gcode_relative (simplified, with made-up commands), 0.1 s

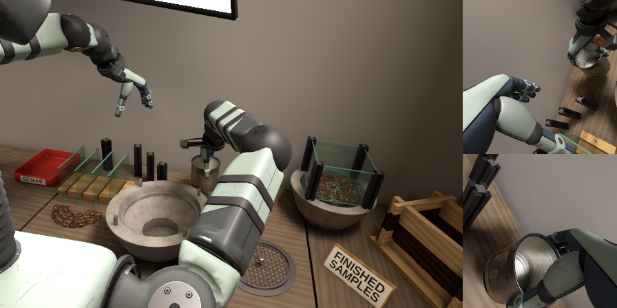R 670 -154 979, 1 -1 -100, 97 25 0, 81, tips 13 -9 102, 17 90 103, 3 85 105, -10 83 102. L 600 35 1162, 1 1 -100, -87 50 0, 81, tips 13 10 103, 18 -89 104, 3 -89 105, -11 -90 102. Base. Camera -181 -263 1490, 88 4 -47, 10 -99 11

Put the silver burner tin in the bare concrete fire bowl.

T1 G91 G1 X-3.9 Y3.2 Z17.9 A0.0 B0.0 C0.0 S68.9
